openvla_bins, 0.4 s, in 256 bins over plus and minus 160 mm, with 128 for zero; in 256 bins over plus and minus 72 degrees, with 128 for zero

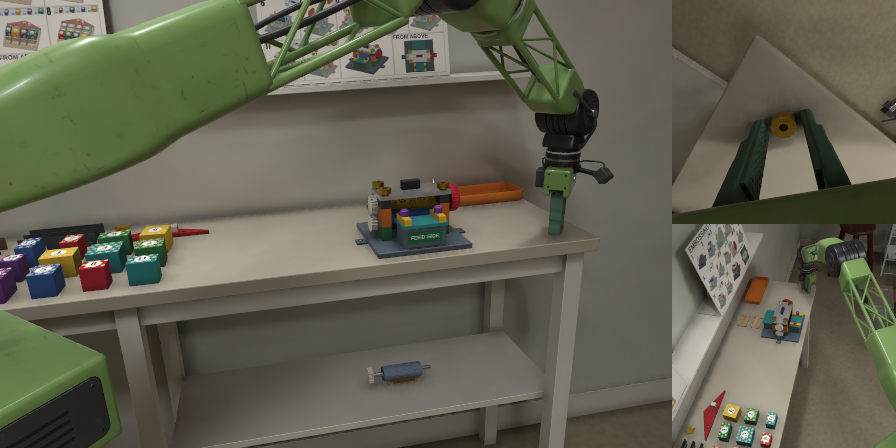R 453 14 1075, 5 95 32, -49 30 -82, 36. Base. Camera 382, -5 -95 -32

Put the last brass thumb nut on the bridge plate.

128 128 128 128 128 128 0 128 128 128
